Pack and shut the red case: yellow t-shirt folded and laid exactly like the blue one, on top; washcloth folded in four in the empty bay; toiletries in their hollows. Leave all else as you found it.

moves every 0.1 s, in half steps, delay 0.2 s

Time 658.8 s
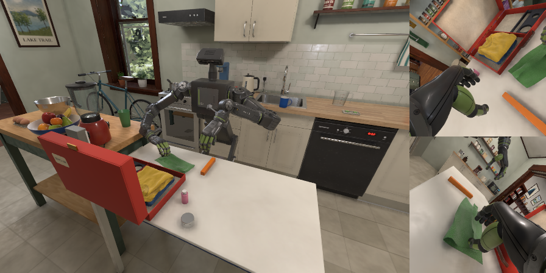C527 R441658504532587463572452450046t515516624i521577626m504578626r488578622l472579609e400617605 L510615462500600500573500568060t515491624i521416625m504416626r487416622l472413609e597593495

R492498488
R494498489
R492498488
R491498490
R491496490
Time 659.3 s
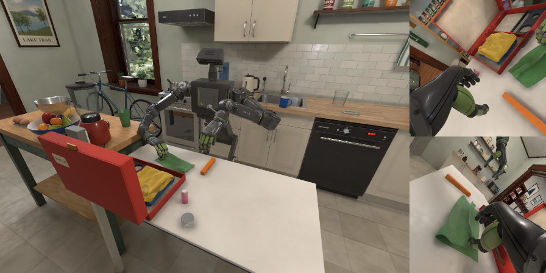C527 R439658500532587463572452450046t515516624i521577626m504578626r488578622l472579609e401618601 L510615462500600500573500568060t515491624i521416625m504416626r487416622l472413609e597593495

R492496488
R490498487
R492498488
R491498490
R493496490
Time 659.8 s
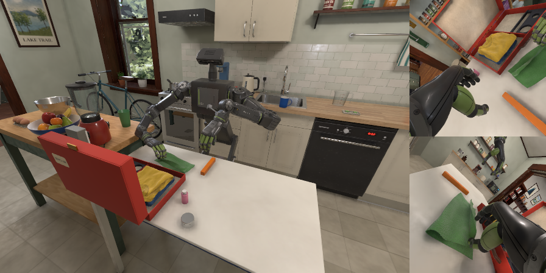C527 R436658496532587463572452450046t515516624i521577626m504578626r488578622l472579609e402618597 L510615462500600500573500568060t515491624i521416625m504416626r487416622l472413609e597593495

R496496494
hold
hold
hold
R499490502t500504500i500498500m500499500r500496500l500496500
R499480502t501516498i500492499m500495499
